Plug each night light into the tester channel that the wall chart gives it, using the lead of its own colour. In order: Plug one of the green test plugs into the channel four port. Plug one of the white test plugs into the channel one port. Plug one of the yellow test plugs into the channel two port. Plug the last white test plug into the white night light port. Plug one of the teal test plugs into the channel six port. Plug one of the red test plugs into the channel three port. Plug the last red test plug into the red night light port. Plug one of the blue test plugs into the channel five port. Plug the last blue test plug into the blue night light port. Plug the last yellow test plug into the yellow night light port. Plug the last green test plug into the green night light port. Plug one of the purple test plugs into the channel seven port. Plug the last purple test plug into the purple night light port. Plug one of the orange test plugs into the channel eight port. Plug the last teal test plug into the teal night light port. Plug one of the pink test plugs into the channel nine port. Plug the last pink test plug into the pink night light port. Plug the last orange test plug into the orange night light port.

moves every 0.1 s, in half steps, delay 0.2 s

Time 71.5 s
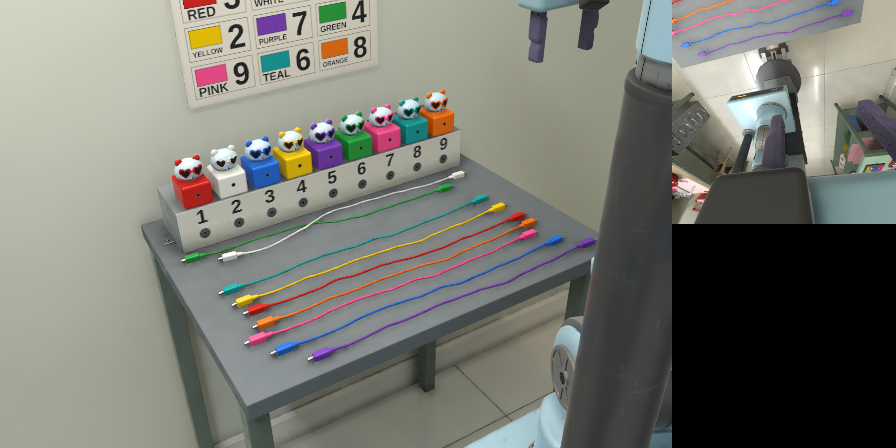C531 R557567454500600500587500549072e564519374

hold
B505500500
B518500500
B533500500
B543500499
B545500499
B536500500
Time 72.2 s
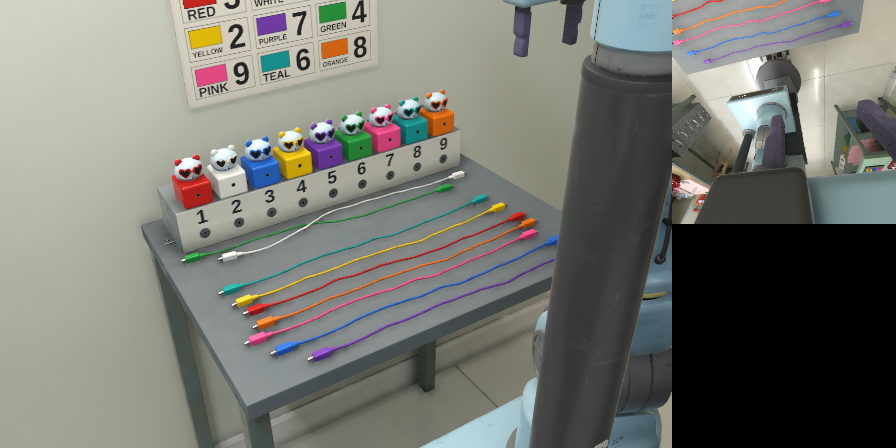C531 R552567462500600500587500549072e561519380

B519500500
hold
hold
hold
hold
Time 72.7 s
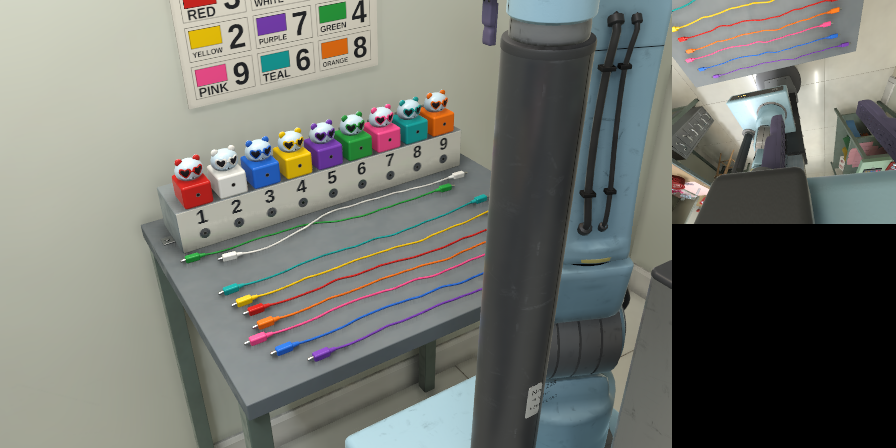C531 R546567473500600500587500549072e553519393

hold
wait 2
R500504500
R500512500e500512500
R500526500e500528500
R500538500e500540500
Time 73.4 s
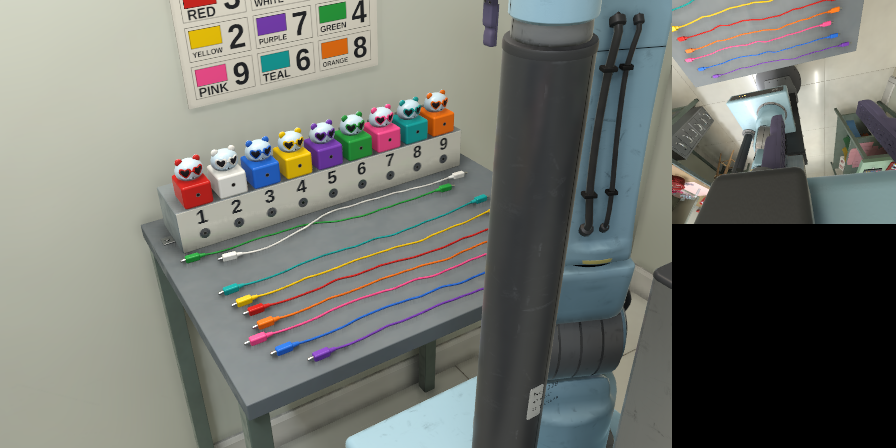C531 R546568473500600500587500549072e553519393

R500548500e500544500
R500554500e500542500
R500550500e500542500
R500540500e500542500
R500538500e500542500
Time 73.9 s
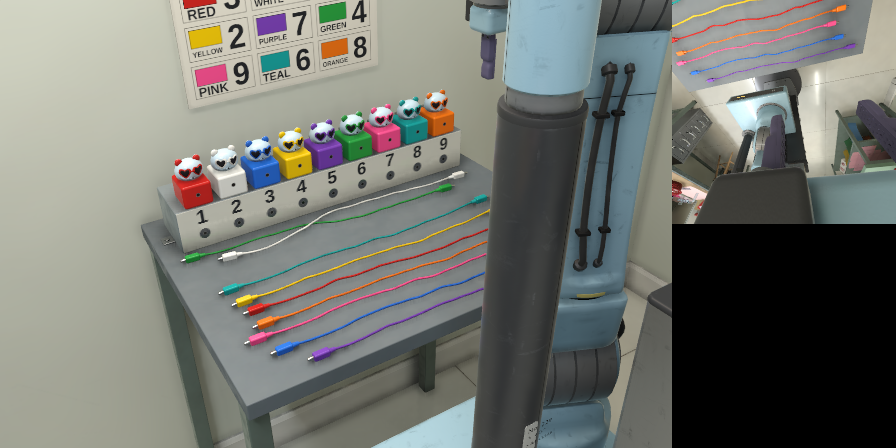C531 R546580473500600500587500549072e553529393

R500542500e500542500
R500542500e500542500
R500542500e500542500
R500542500e500542500
R500540500e500540500
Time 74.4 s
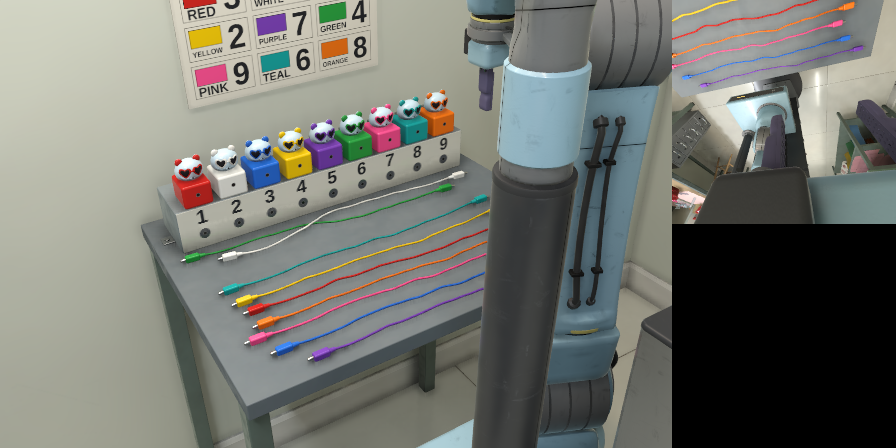C531 R546591473500600500587500549072e553540393

R500538500e500540500
R500534500e500540500
R500526500e500538500
Re500522500
hold
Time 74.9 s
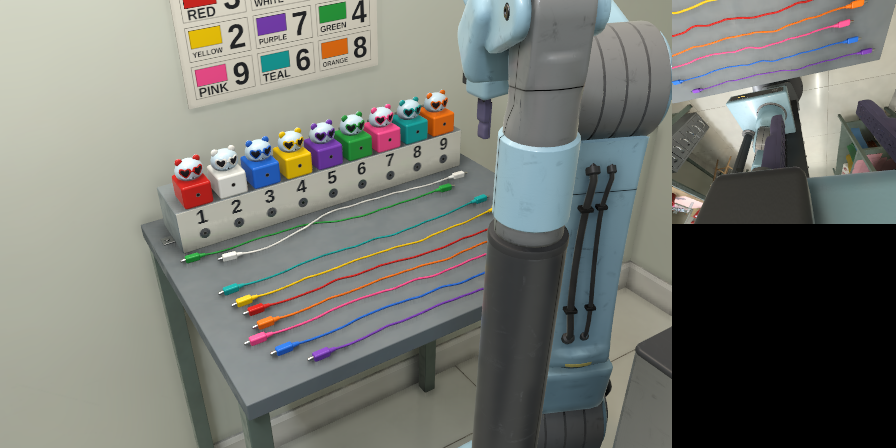C531 R546601473500600500587500549072e553551393

hold
hold
hold
R484508500502496502496
R466514501504490501500
R438526502506480503500
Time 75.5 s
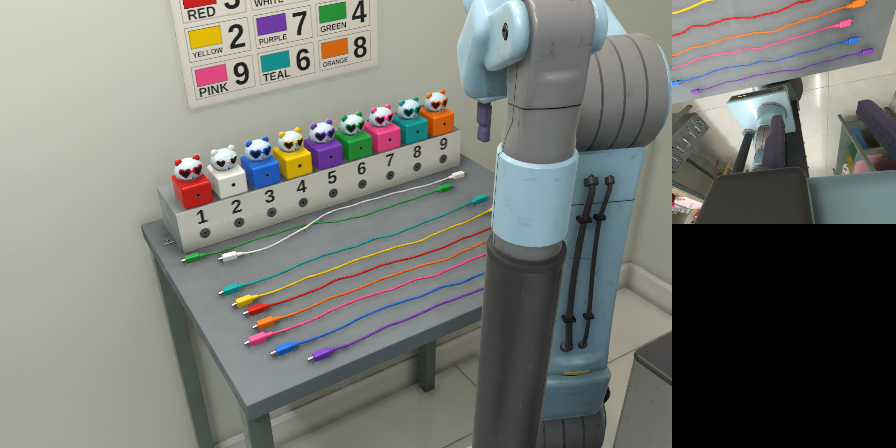C531 R546602473500600500587500549072e553554393

R414536504509472507500
R396544504509466509500
R394544504509464509500
R392546505510464511500
R390546505512462513500
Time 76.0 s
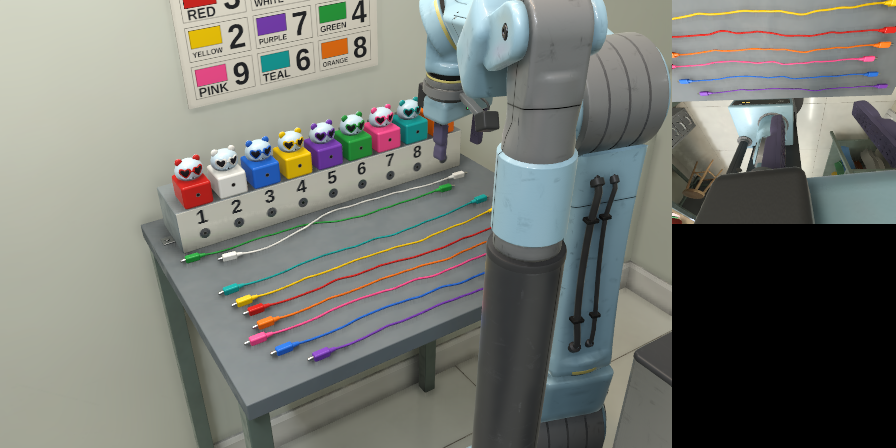C531 R528610474495600505575500566068e553554393

R392546505510462513500
R392546505508462513500
R392548507508462513500
R392548507508462515500
R392548507506462515500
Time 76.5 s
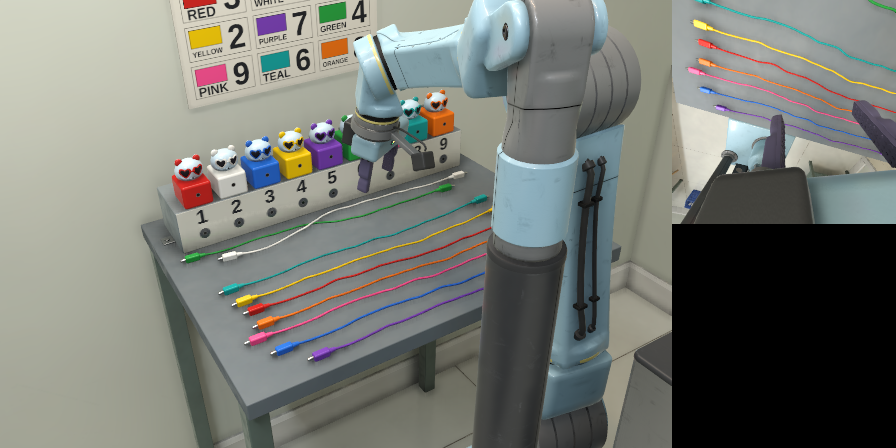C531 R499622475482598509548500588068e549554402

R394548506504462516500
R394548506504464516500
R394550506502464516500
R394550508502464516500
R392554509500462516500
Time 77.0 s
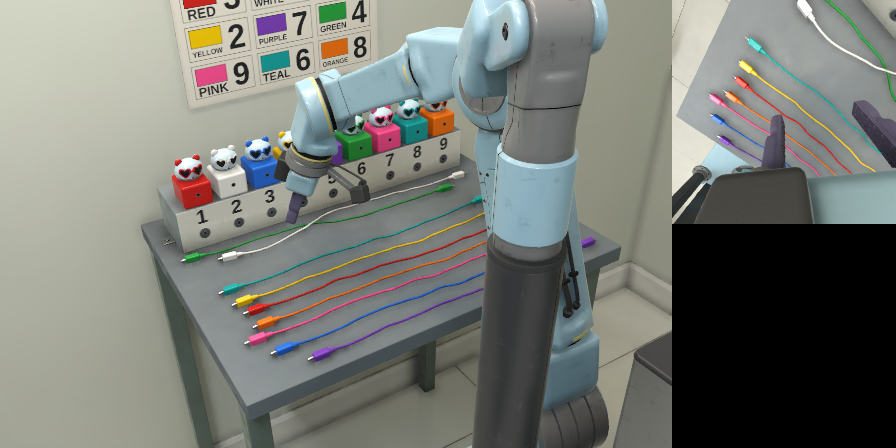C531 R470635476467594504514500599068e539558419

R396554506500464516500
R398554508500466514500
R412552508498470512500
R433546509497476510500
R461538509499488506500
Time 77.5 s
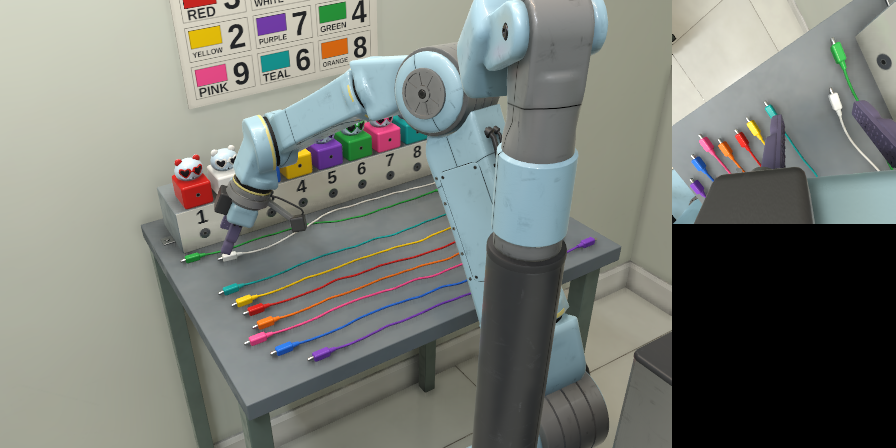C531 R442649477455589491480500598068e525569440

R481530507501496504500
R495516505
R500506502
hold
hold
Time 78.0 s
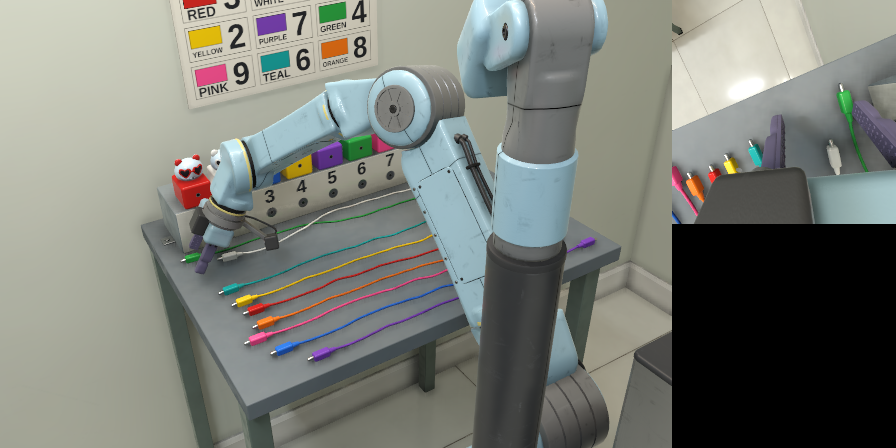C531 R431658478452587484469500595068e519578450

R503500506500492498500
R504502512500484498500
R504502514500482498500
R503502510502486500500
R501510506502492500500
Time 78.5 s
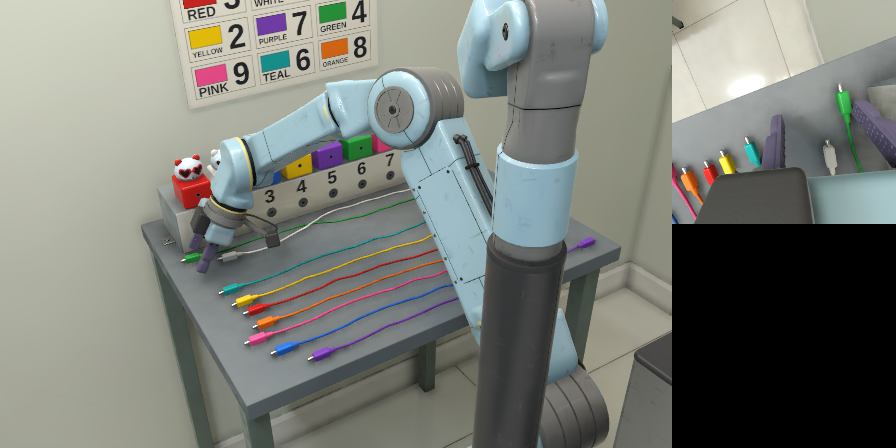C531 R432659479454587481463500593068e519579452

R500518502
R500518498
R500514500
R500510500
R500506500500500500460
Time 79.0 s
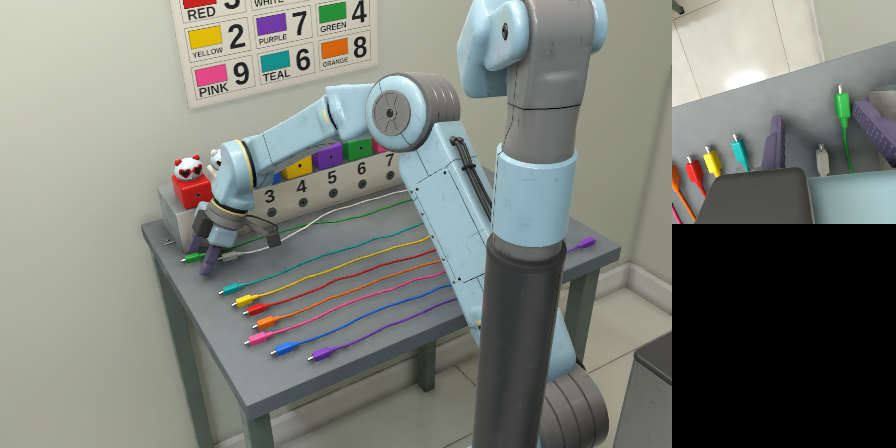C531 R432661481456587479457500590068e518581455

R504502501500500500460
R506500503500500500460
R509500505500500500460
R508500503500500500460
R508500503
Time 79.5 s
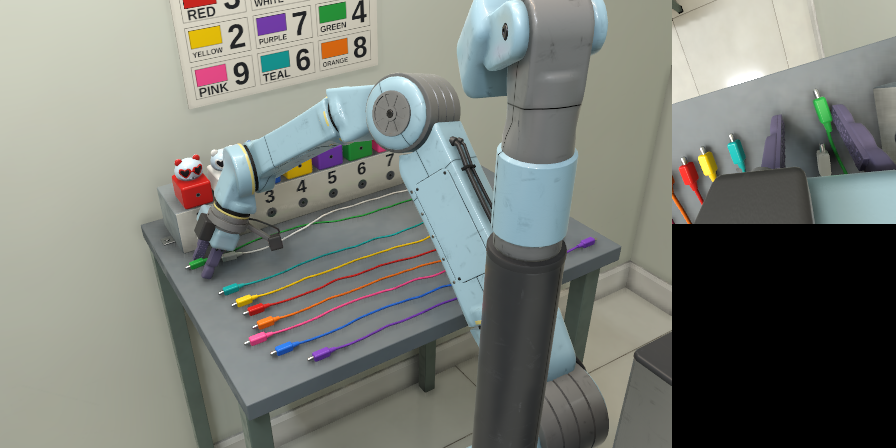C531 R433663481456587479457500590041e519582455

R508500503
hold
hold
hold
R502486500500502500500
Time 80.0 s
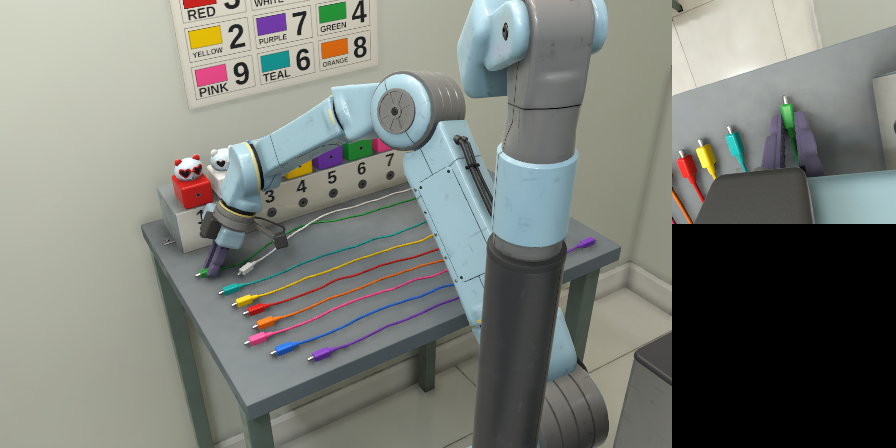C531 R435663482456587479457500590011e520581456

R506470499500506500500
R518460496500520500500
R531460492498534500500
R543458492500546500500
R550462499500552500500
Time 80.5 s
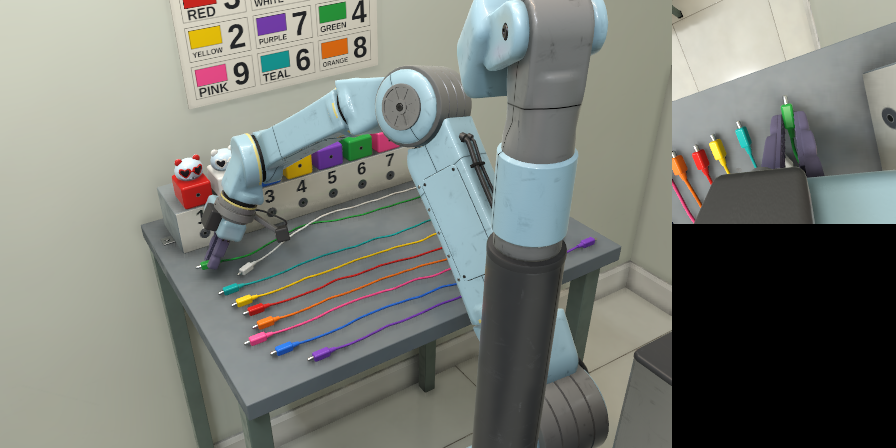C531 R437658482454587482463500593011e522578452

R554468509500554500500
R558476526500552500500
R561484544500552500500
R563492560500552500500
R558498567500550500500
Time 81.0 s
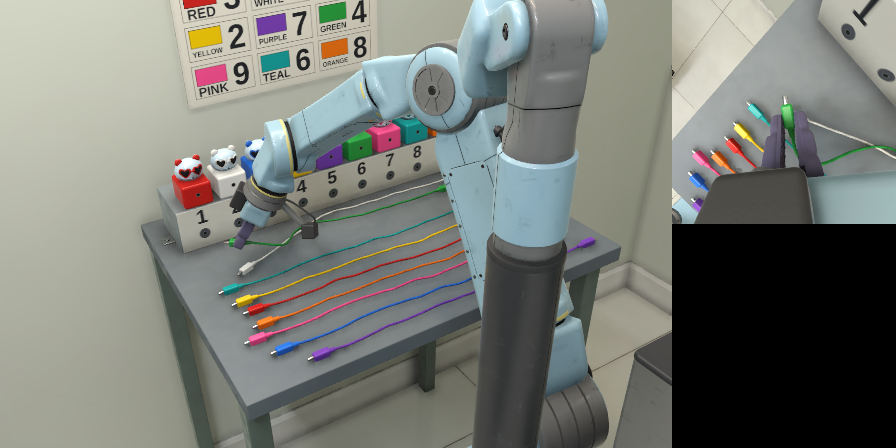C531 R450648483451587505510500600011e531565436

R558502567500552500500
R555502565500554500500
R551500564502552500500
R549502564502552498500
R547504562500552498500
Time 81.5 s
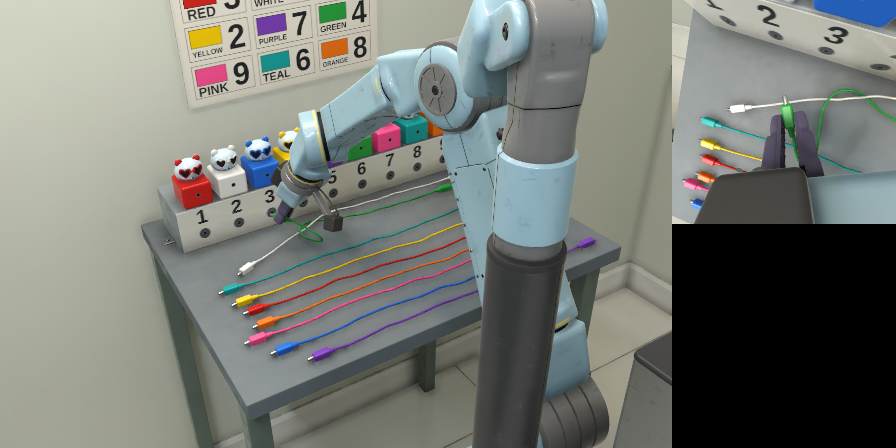C531 R466648501458587528556501583011e531563432

R538506557500544500500
R527508549502534500500
R511510537502520500500
R497514525
R496510515500502500500
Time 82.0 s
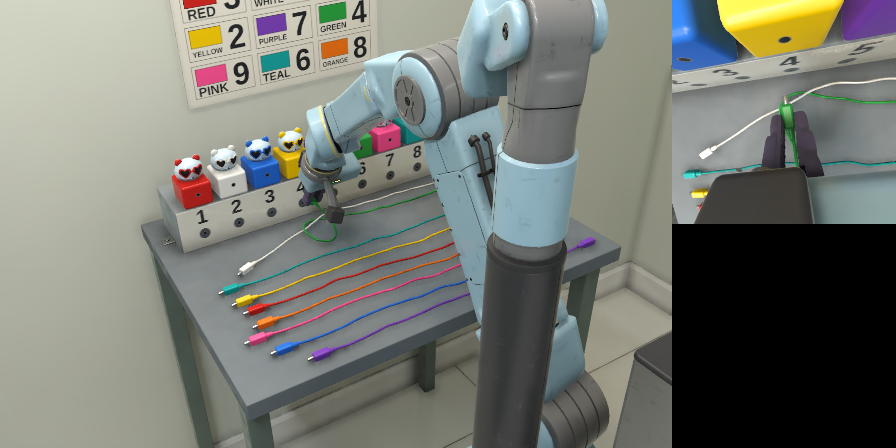C531 R477649517474586543586500552011e524566433

hold
hold
R498506500
R496514501502500500500
R496522503
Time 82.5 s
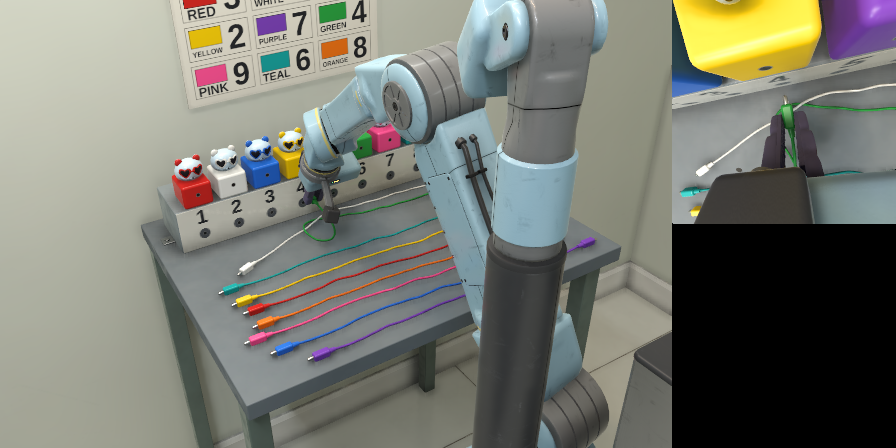C531 R477650520475586544587500549011e522568435

R497524505
R497522508
R495516509
R493508511
R492502513
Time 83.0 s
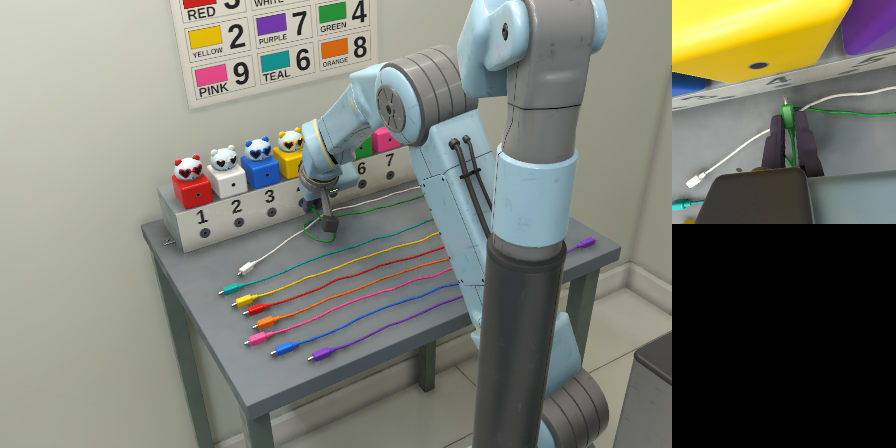C531 R476656521475586545587500549011e520569437

R492502515
R492500515
R490500517502500502500
R491500519
R490500517
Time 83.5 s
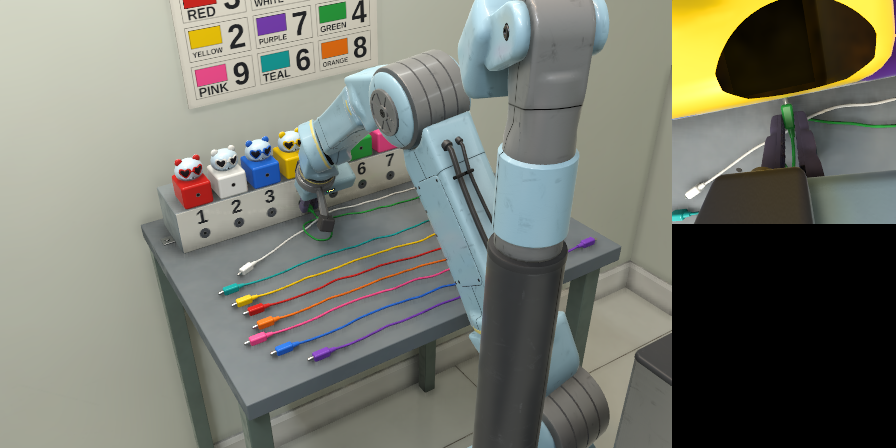C531 R474657524476586544587500548011e519572440

hold
hold
R499500504
R502500498
hold
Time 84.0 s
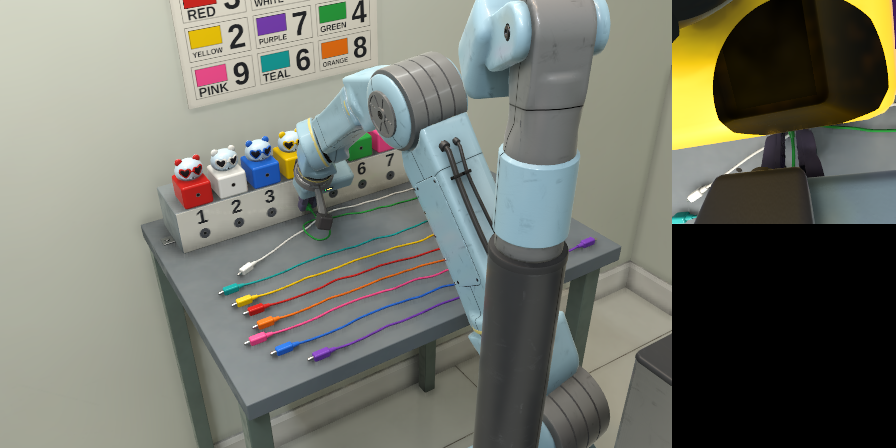C531 R473657525476586544588500548011e518572441

R502500498
hold
hold
R502500498500500500510
R502500498498500500507
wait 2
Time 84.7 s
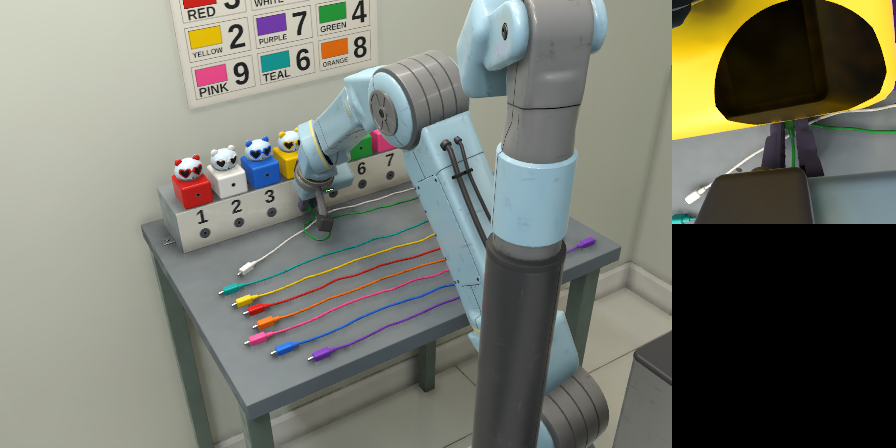C531 R473657525475585545587500549012e519572441

R501490496
R504476487
R502462473502490500500
R501456460500474498500
R499458452500460498500
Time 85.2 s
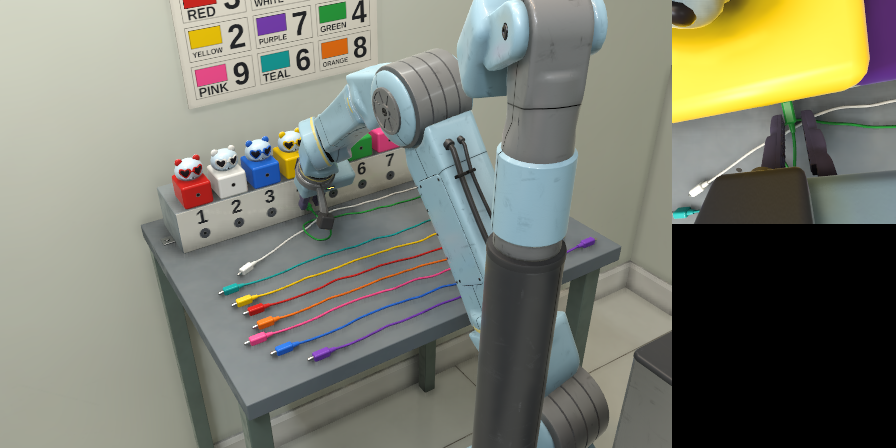C531 R474654524475586545587500549018e520570439

R495462448500450500500
R493470448498446500500
R492472453498442500500
R490480457500442500500
R491486463500444500500
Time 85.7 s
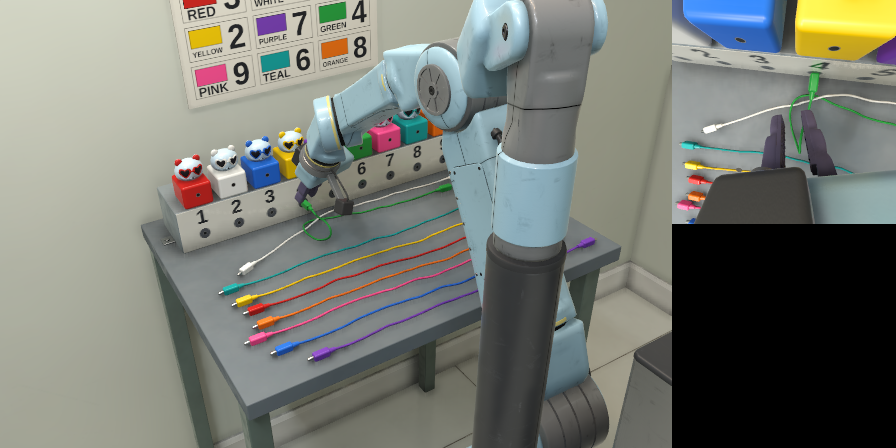C531 R473644511461586533564500577018e533564434

R489490463498444500500
R485494464498444500500
R478500459498444500500
R474506455500444500500
R467510454500444500500
